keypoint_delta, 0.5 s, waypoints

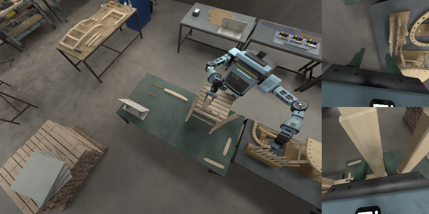R 405 1116 530, -41 60 -69, -86 0 51, 45. L 1027 1306 106, 11 91 -40, 81 15 57, 60. Base. Camera 2402, -4 91 40, 100 5 0

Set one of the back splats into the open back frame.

R501510500491500506508501496 L500500500500500500500500500 B500500500
